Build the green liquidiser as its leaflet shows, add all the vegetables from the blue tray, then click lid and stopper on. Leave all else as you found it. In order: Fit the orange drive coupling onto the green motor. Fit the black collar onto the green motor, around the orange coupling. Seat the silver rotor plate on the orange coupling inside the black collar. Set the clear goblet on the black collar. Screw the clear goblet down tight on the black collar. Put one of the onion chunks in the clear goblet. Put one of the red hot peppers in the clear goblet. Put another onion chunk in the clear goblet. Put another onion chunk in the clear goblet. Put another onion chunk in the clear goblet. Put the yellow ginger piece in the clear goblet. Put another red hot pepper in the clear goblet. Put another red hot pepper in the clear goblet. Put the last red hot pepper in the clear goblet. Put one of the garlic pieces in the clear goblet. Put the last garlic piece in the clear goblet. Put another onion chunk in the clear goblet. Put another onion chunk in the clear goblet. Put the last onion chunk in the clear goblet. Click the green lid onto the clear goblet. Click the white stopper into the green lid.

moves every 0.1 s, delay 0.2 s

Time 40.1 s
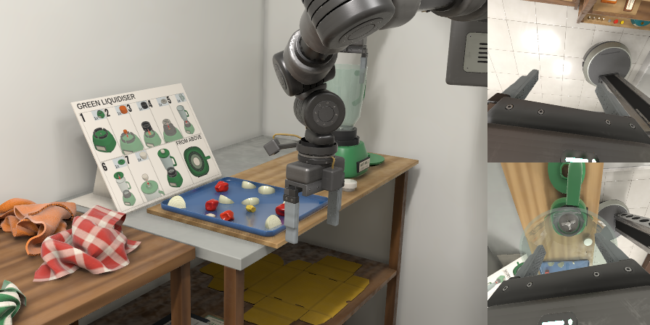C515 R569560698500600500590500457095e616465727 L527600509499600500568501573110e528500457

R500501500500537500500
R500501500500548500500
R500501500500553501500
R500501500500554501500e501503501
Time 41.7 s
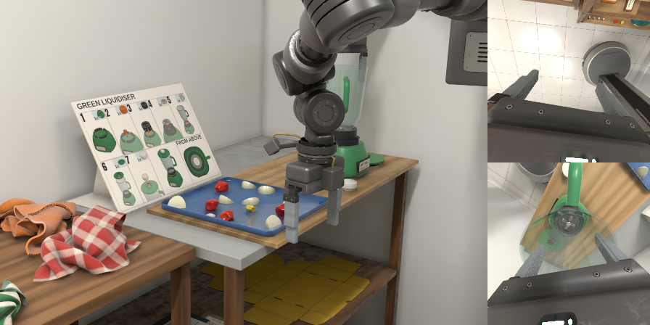C515 R569561699500600500401500487095e616469729 L527600509499600500568501573110e527500457

R500501499500553500500e499502500
R499501499500553500500
R499501499500553500500e500499500
R499501499500552500500
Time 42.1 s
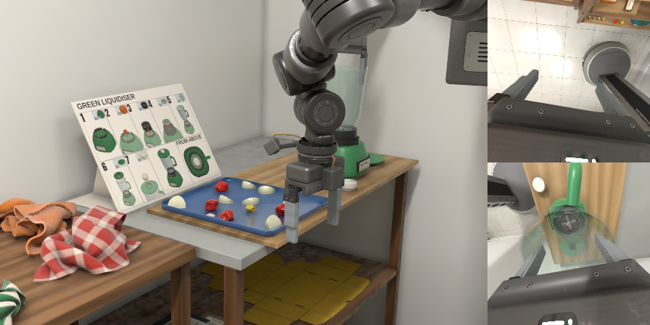C515 R569561699500600500419500559095e617470729 L527600509499600500568501573110e527500457

R500501499500543500500
R500501500500532500500
R500501500499518500500
hold
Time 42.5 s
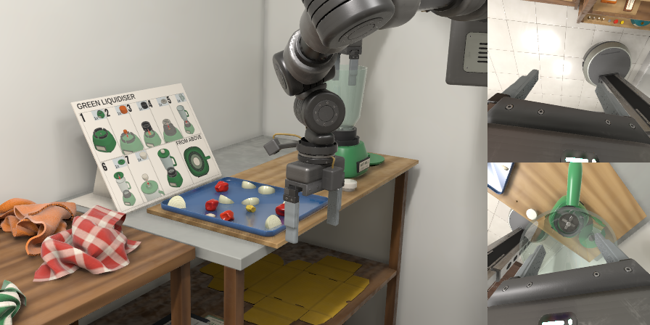C515 R569561698500600500476500597095e617471729 L527600509499600500568501573110e528500457

hold
R499501499500499500490
hold
hold
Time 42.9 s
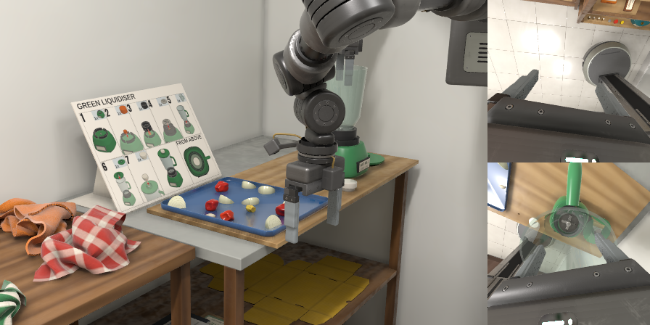C515 R569561699500600500492500600095e617471729 L527600509499600500568501573110e528500457

hold
R501500500500498500500
R501500500500489500500
R501500500500477500500
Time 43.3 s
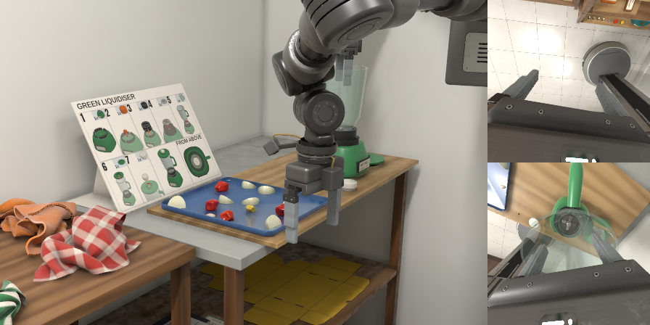C515 R569561698500600500492500600085e617471729 L527600509499600500568501573110e528500457

R500499500500462500500e500496499
R500500500500450500500
R500500500500444500500
R500500500500444500500e499497499
